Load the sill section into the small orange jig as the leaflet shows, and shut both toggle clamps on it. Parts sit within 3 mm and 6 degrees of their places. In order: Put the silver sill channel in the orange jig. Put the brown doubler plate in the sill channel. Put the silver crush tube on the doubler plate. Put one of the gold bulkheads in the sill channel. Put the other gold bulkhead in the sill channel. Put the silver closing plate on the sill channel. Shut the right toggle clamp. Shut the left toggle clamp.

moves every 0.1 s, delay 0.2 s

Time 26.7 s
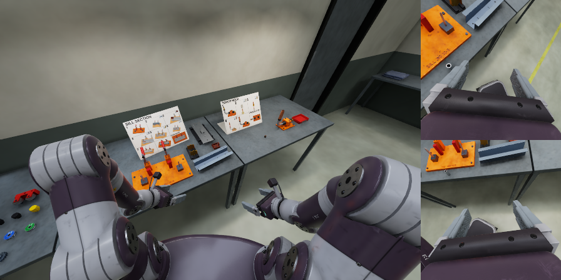C543 R540649322460573555582501557094e552541273 L455660333545573551583485447094e434550294

hold
B503498498
B512494494
R501500501 L501500501 B524488488
B535482482
B544476477
B551472474
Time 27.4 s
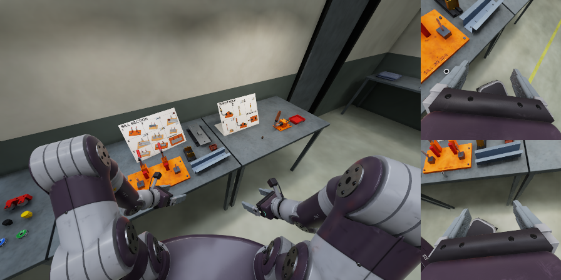C542 R541649323461573556582500557094e552541274 L456660334545573551583485447094e434550294

B555470471
L501499499 B556470471
B555471472
B550473474
B542477478
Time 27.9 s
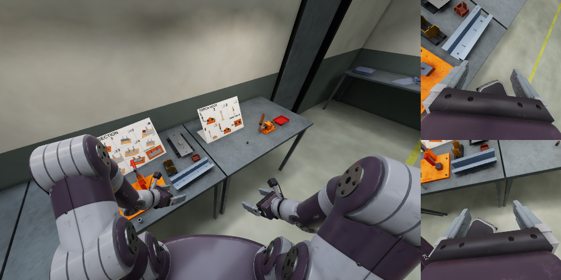C543 R540649322460573555582501557094e550541271 L455661333545573551583485447094e431550290

B533482483
B522488488
B510495494
hold
hold
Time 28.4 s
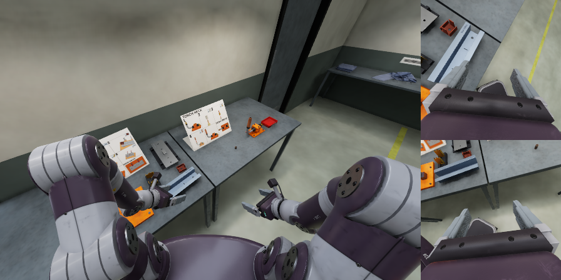C543 R539649321460573555582502557094e550541271 L455661332545574550583485447094e432550291

hold
hold
hold
hold
hold
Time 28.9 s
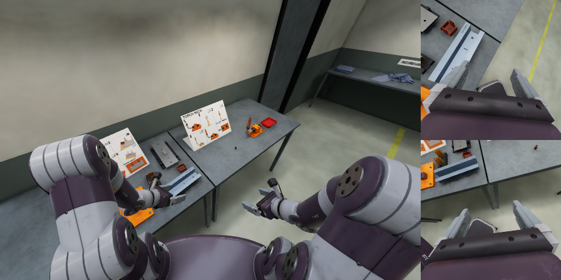C543 R540649322460573555582501557094e552541274 L455661333545573551583485447094e434550294

hold
L496508507498502502460
L492518517496504505460
L487529528494507508460
L482537536493508511464
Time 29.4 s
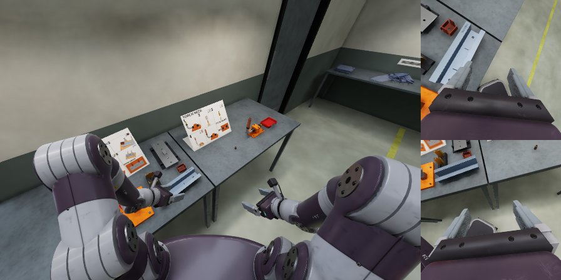C543 R540649322460573555582501557094e552541274 L454663336545575548583486445064e433550296

L479542540493509513500
L479543541493510514500
L480539538494510513500
L483533533496508512500
L487523523498506509500
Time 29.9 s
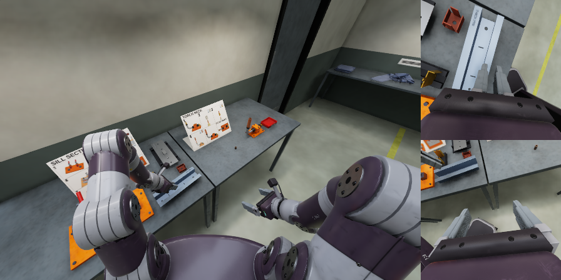C543 R540649322460573555582501557094e552541273 L444684354535588531574494433018e430564316

L492514514500504506500
L496505506
L499500501500500502500
hold
hold
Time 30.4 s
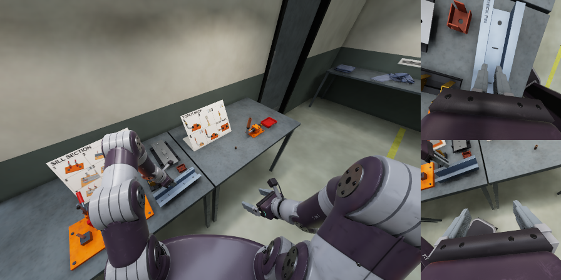C543 R540649322460573555582501557094e552541273 L439693363527593525569500427018e430574326

hold
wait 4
L500499498
hold
hold
hold
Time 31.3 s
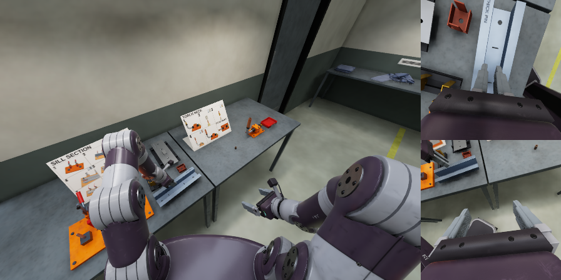C543 R540649322460573555582501557094e552541273 L439693363527593525569500427018e430573327

L505505499
L509513499
L510519501501501500500
L509520503
L507519504
L506517503500500500500
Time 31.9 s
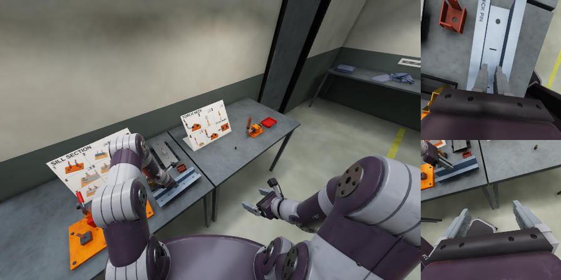C543 R540649322460573555582501557094e552541273 L443699364527593525568500427018e432578328

L504512503
L502508502
L501504500
L501500500500500500528
L500499500
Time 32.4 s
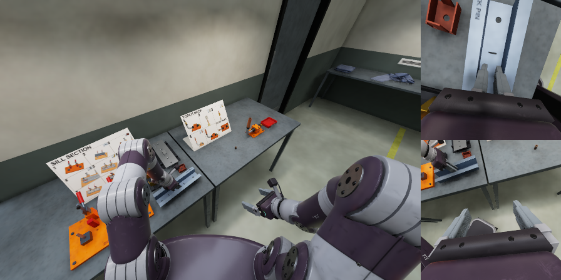C543 R540649322460573555582501557094e552541273 L445707365527593525568500427018e433586331

L500502498
hold
hold
hold
hold
hold
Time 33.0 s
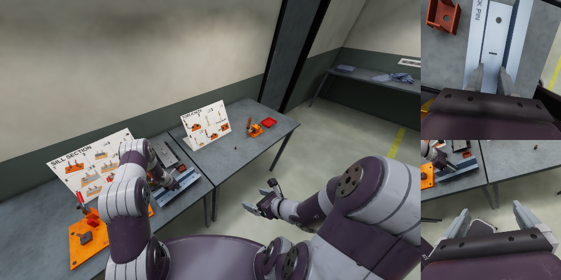C543 R540649322460573555582501557094e552541273 L445707366527593525568500427033e433586332

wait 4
L500490498
L500478497500498500500
L496467493501492500500
L494466485500486500500
L492470481499482500500
L491476481499481500500
L491479482499481500500
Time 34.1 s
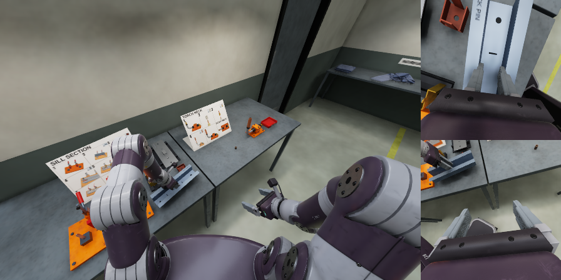C543 R540649321460573555582501557094e552541272 L444697362524593527576500435033e434576325

L490480482499481500500
L490481482499482500500
L490482482499482500500
L489483482499481500500
L489484483499481500500
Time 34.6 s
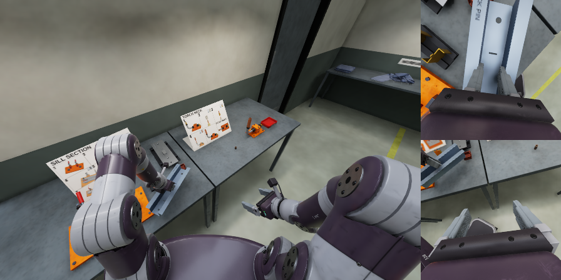C543 R540649322460573555582501557094e552541273 L438687353512594532594499466033e436566314

L490485483499482500500
L490486484499483500500
L491488486499485500500
L492490487500486500500
L492491489500488500500
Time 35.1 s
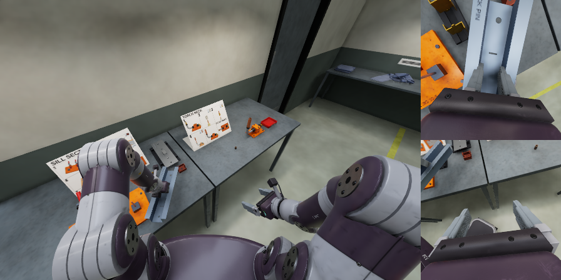C543 R540649322460573555582501557094e552541273 L433680345501595531600499500033e439560303

L493491489500489500500
L493491489500488500500
L493492489500488500500
L494492489500489500500
L494493488500489501500
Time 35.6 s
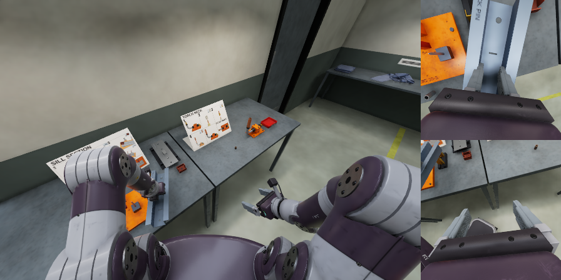C543 R540649322460573555582501557094e552541273 L428677339493595530597499525033e440558294

L493493488500489501500
L494493488500489500500
L494493488500488500500
L493494489501488501500
L493494488501488502500
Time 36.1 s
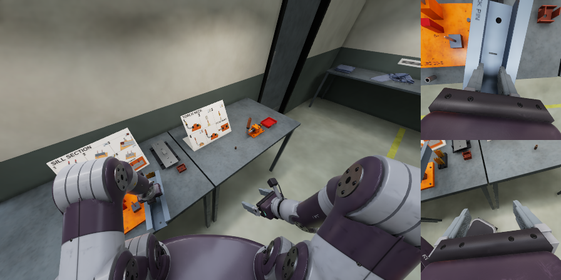C543 R540649322460573555582501557094e552541273 L424674333487595527589500545033e442557287

L493494486501487502500
L492494484502486501500
L490494483501484501500
L488494482501482501500
L487495482501482501500
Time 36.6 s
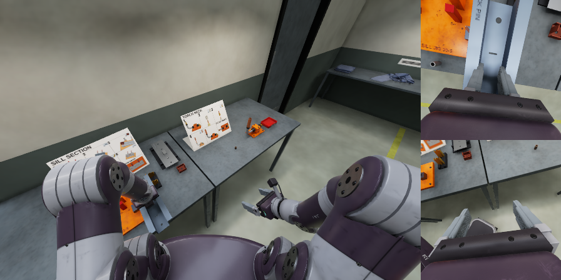C543 R540649322460573555582501557094e552541273 L420672326479595523576501565033e442554285

L486495482501482501500e496494500
Re502499501 L485495482500481501500e494493504
L484496483500481501500
L484497484500481502500
L483497485500481502500
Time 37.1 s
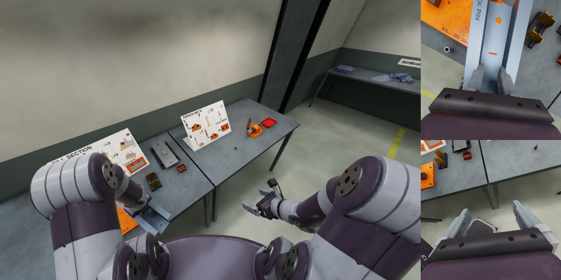C543 R540650322460573555582501557094e552541274 L412671318471594516549501587033e440552285

L481497485500481501500
L480497486501482501500
L479497488501482501500
L479498488500481501500
L479499489500481501500
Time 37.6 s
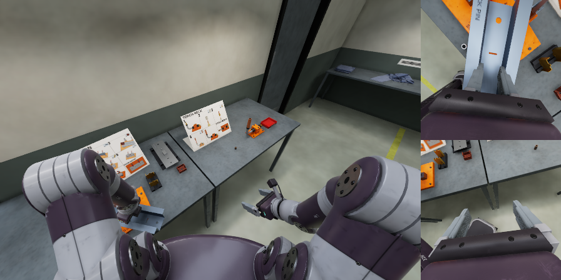C543 R540650322460573555582501557094e552541274 L403671310465594505516501599033e436552286

L478499491500481502500
L477499491500481502500
L477499492500482501500
L477500492500482501500
L476500493500481501500
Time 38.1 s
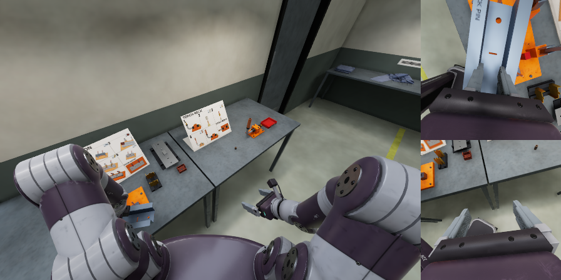C543 R540650322460573555582501557094e552541274 L391672304465593492480501598033e427553290

L476500493500481501500
L478500494500483501500
L481500495500485501500
L487499496500489501500
L492498498500494501500
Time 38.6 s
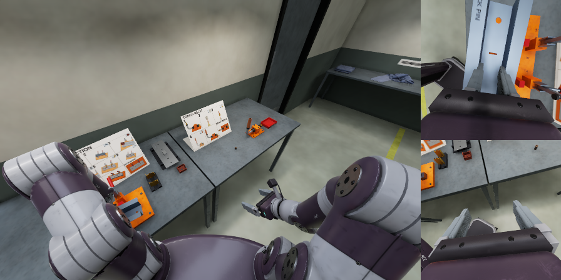C543 R540650322460573555582501557094e553542274 L378674300470593480447501585033e416556294

L497497499
L501497499500500500500
L502496500500500500500
hold
hold
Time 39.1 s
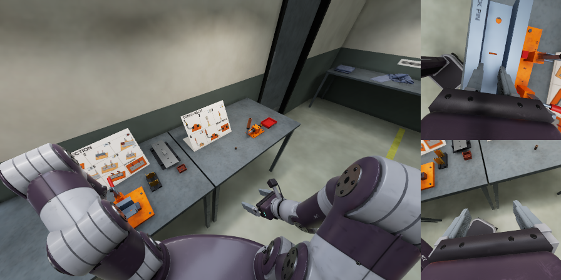C543 R540650322460573555582501557094e553542274 L373675299472593477438501578033e412558295

L501497499
hold
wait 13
L497498509
L491500519
L486501527500501501500
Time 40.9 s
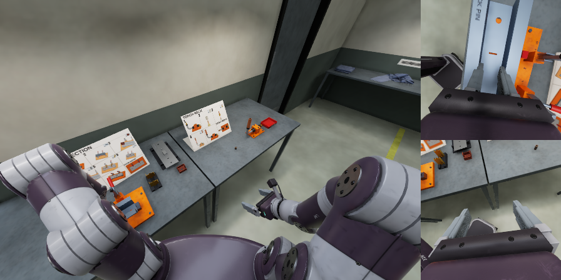C543 R540650322460573555582501557094e553541274 L373675299472593477438501578033e412558295

L486502528
L489503523499501501500
L493505515
L497507507
L500508502
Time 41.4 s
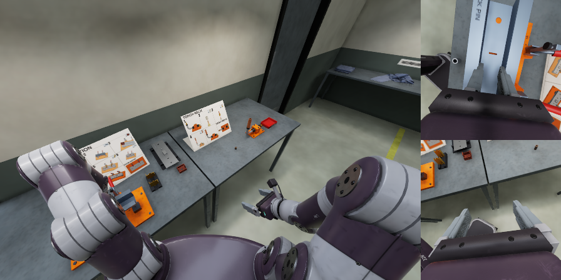C543 R540650322460573555582501557094e553541273 L367678311472593476438502578033e408563302

L502510499
L502513499
L502517499
L502521499
L502521500
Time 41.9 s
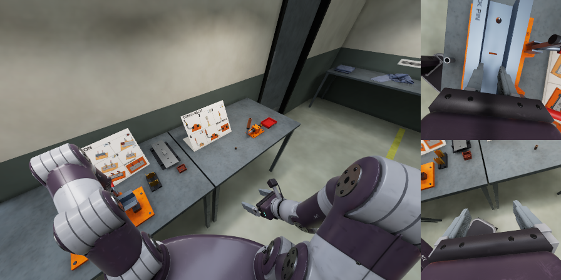C543 R540650322460573555582501557094e553542274 L365685313471593476438501579033e406569306

L502519500
L502512500
L502507499
hold
L502499499
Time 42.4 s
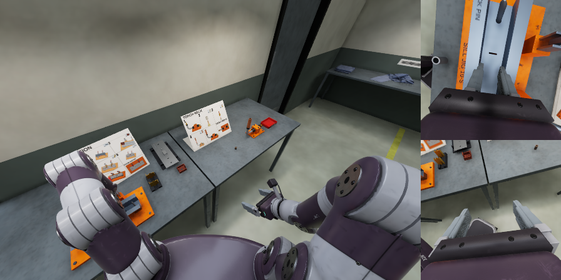C543 R540650322460573555582501557094e553541274 L366697313471593476438502579033e403579309

hold
hold
hold
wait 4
L502499499500500500490
L502499499500500500490
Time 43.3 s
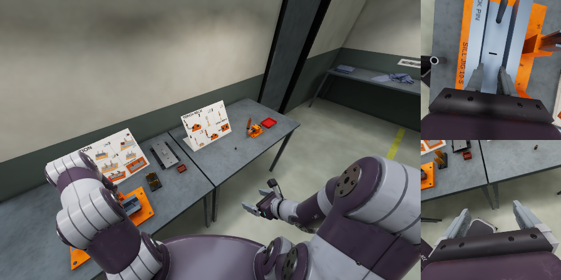C543 R540650322460573555582501557094e552542274 L365698313471593476438501579033e402580309

L501499500500500500496
hold
hold
hold
L503493501
L507482503
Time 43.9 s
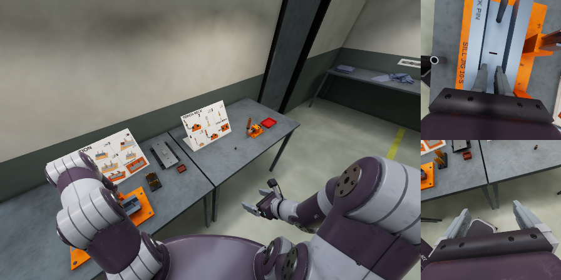C543 R540650322460573555582501557094e552542274 L365698313471593476438501579019e402580309

L511470507500501500500
L515462510
L526464514500507500540
L541473520500516501540
L551482527499523501540
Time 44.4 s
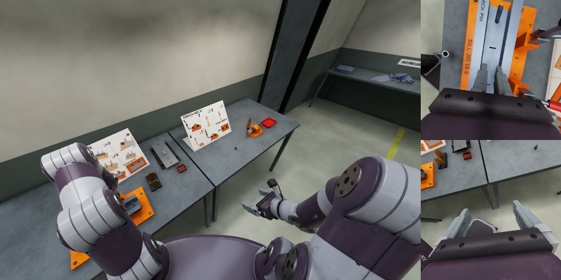C543 R540650322460573555582501557094e552542274 L371685317470593477440501580020e408570308

L553489535499526500520
L551496542500527500500
L546502548500527500500
L543506551500528500500
L542509552500528500500
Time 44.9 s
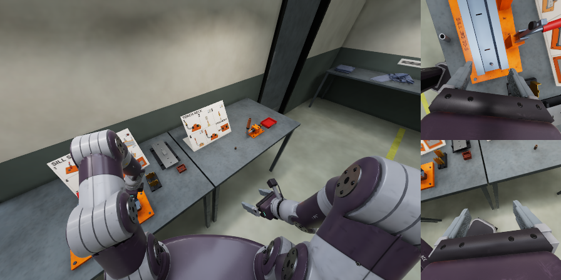C543 R540650322460573555582501557094e552541274 L395678335461592491479500598080e427562312

L541511552501527500500
L541512553501527500500
L542514553501528500500
L542515553501528500500
L541516552502528500500
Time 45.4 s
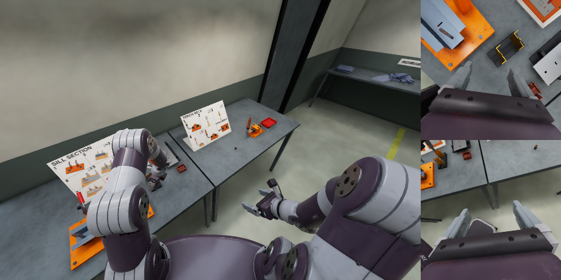C543 R540650322460573555582501557094e552541274 L416684363460591510528501596080e442568323

L541517551502528501500
L539517548502526500500
L536516543502524500500
L528512534502519500500
L519508522502513500500
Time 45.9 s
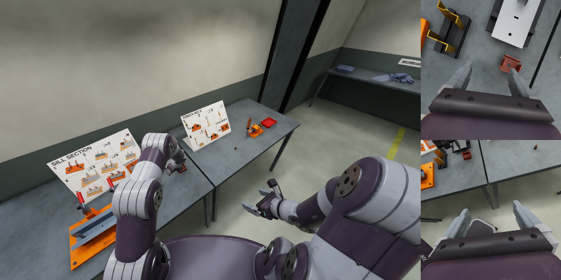C543 R540650322460573555582501557094e552541273 L437693389469591528569501572080e452581333

L511504512502507499500
L505501505
hold
L499499500500501500500
L499499500
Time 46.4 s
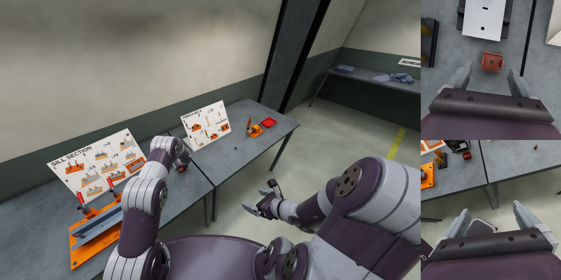C543 R540650322460573555582501557094e552541273 L445697397474590535580500560080e456588337

hold
hold
hold
L499508503
L498517508
L496522510
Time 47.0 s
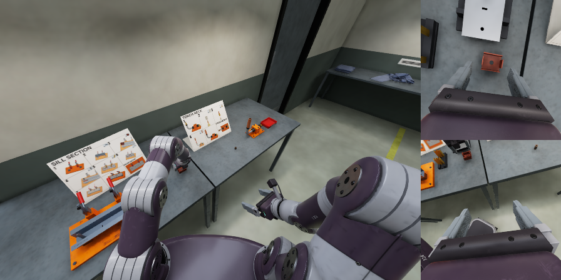C543 R540650322460573555582501557094e552541273 L444697398474590535581500559080e455588337

L494521510
L494517507
L496510504
L498504501
hold
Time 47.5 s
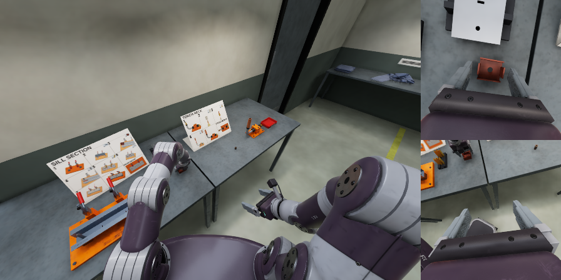C543 R540650322460573555582501557094e552541273 L442708402474591534581500559080e454599341

hold
L500499500501500500460
L500499500501500500460
L500499499500500500460
L500499499500500500490
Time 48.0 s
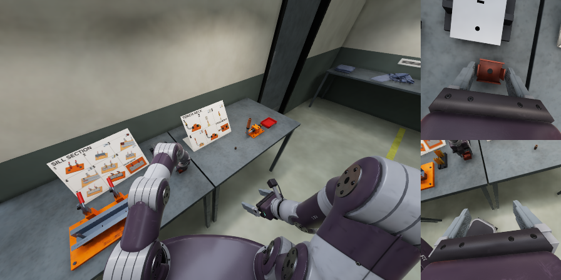C543 R540650322460573555582501557094e552541273 L442708403474590535581500559056e454600341

L500499499500500500490
L500499499500500500490
hold
hold
hold
hold
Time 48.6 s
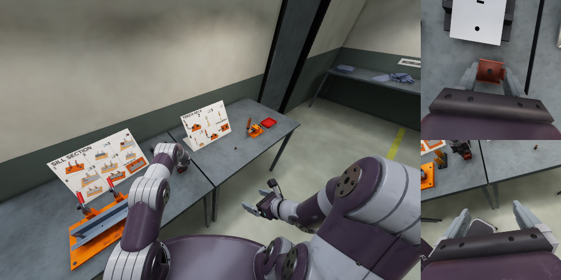C543 R540650322460573555582501557094e552541273 L442708403474590535581500559055e454600341

L499487498
L497474495
L487466482
L476464468
L469465458
L465469453499499500500
L463473451
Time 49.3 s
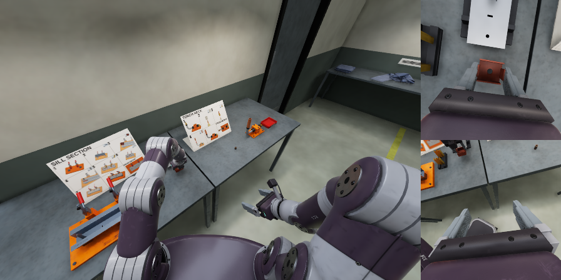C543 R540650321460573555582501557094e552541273 L437696396475590536581499559055e450586336

L462475451499498500500
L461477451
L460479450499499501500
L461482451499499501500
L462484452
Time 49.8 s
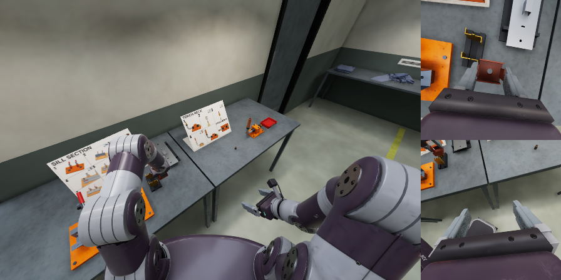C543 R540650322460573555582501557094e552541274 L418682372475590535580499560055e439569317

L465488457
L469491464499499501500
L472493468
L472494469499499500500
L472495469
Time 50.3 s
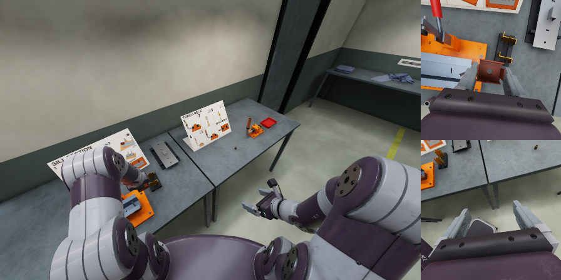C543 R540650322460573555582501557094e552541274 L399674350474590534580500561055e431563298

L472496470
L471497470500499501500
L471497470e494505482
L469498469
L465500467
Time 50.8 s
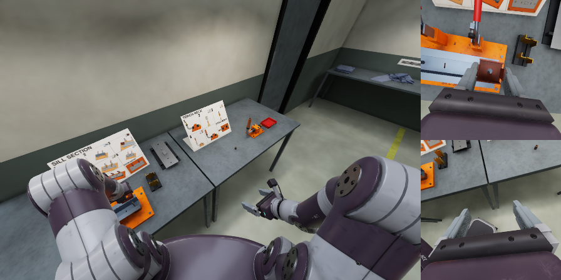C543 R540650322460573555582501557094e552542274 L385672334474590534579499561055e427562287

L459501464
L454504459
L452507457
L452510457499499501500
L456511461
